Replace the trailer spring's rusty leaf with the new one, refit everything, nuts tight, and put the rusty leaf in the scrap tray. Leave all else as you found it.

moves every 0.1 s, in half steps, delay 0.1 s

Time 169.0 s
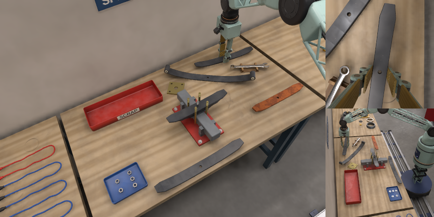C553 R570735520500600500469500595044e599599417

R500502500500500500490
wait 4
R500492500
R498480498
R497460494
R492440485
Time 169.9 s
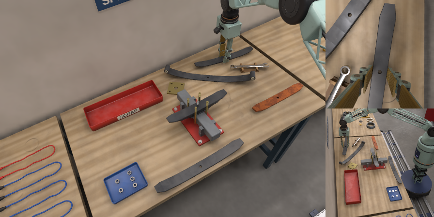C553 R570732519500600500469500595044e599597416

R481426459500498500500
R469428431500496500500
R460432412500496498500
R455440401498496498500
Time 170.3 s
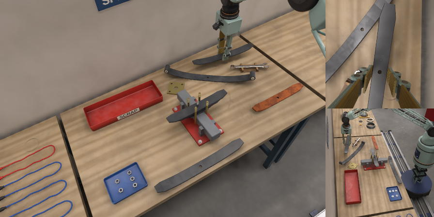C553 R564719506500600502467498595044e596578406

R453444399494494499500
R453444399494494499500
R453444399494496499500
R454444397494496499500
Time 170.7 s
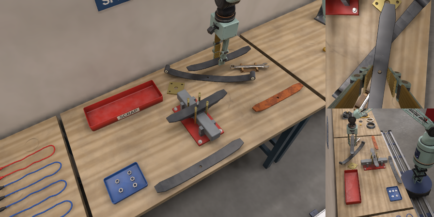C553 R553709484500600502464498593044e591559391

R455444399494494499500
R453444399496494501500
R453446399496494499500
R453446399
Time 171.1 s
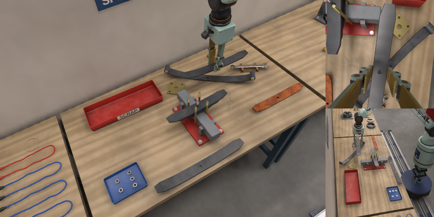C553 R544698462500600502461498592044e587544375

R451448398494496499500
R452450397494494501500
R452460395496494501500
R450470392496494499500
